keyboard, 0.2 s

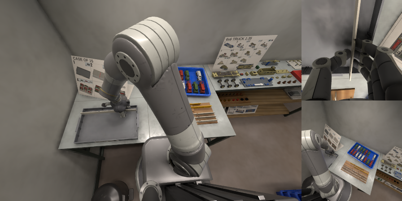R -185 722 375, 6 99 11, -11 -10 99, 0, tips 0 -12 175, 30 11 178, 0 10 178, -30 9 178. Base. Head -5 57. Camera 770, 0 84 54, 100 0 0

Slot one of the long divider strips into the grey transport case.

> f5
